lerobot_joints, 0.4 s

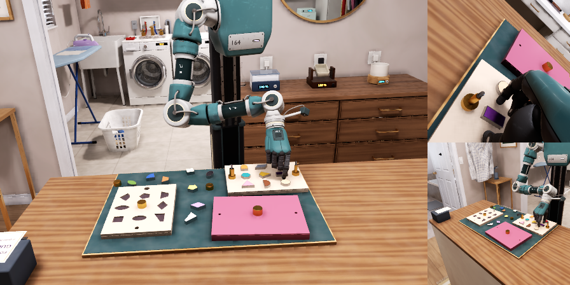R joints 17 17 -62 109 -12 -93 76, 412 24 923, 0 0 -100, 97 -25 0, 27, tips 15 18 124, 15 77 125, 7 43 72, -10 41 63, -22 40 56. Torso joints 883. Base. Camera 1405 -462 1495, -89 24 -39, 27 96 -4
{"j1.pos": 17.3, "j2.pos": 17.4, "j3.pos": -62.0, "j4.pos": 108.5, "j5.pos": -12.4, "j6.pos": -92.5, "j7.pos": 75.5, "grip.pos": 28, "thumb_x.pos": 14.9, "thumb_y.pos": 18.4, "thumb_z.pos": 124.5, "index_x.pos": 15.3, "index_y.pos": 77.2, "index_z.pos": 125.2, "middle_x.pos": 6.6, "middle_y.pos": 43.4, "middle_z.pos": 72.4, "ring_x.pos": -9.8, "ring_y.pos": 41.4, "ring_z.pos": 62.6, "little_x.pos": -21.8, "little_y.pos": 39.9, "little_z.pos": 55.8, "t1.pos": 883.2, "forward.pos": 0.0, "left.pos": 0.0, "turn_left.pos": 0.0}

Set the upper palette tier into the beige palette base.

{"j1.pos": 17.4, "j2.pos": 17.2, "j3.pos": -62.0, "j4.pos": 108.9, "j5.pos": -12.4, "j6.pos": -93.1, "j7.pos": 75.3, "grip.pos": 29, "thumb_x.pos": 15.0, "thumb_y.pos": 18.1, "thumb_z.pos": 124.5, "index_x.pos": 15.3, "index_y.pos": 77.4, "index_z.pos": 125.2, "middle_x.pos": 6.6, "middle_y.pos": 43.1, "middle_z.pos": 73.6, "ring_x.pos": -9.8, "ring_y.pos": 41.1, "ring_z.pos": 66.0, "little_x.pos": -21.1, "little_y.pos": 39.0, "little_z.pos": 59.9, "t1.pos": 883.2, "forward.pos": -0.1, "left.pos": -0.1, "turn_left.pos": 0.0}
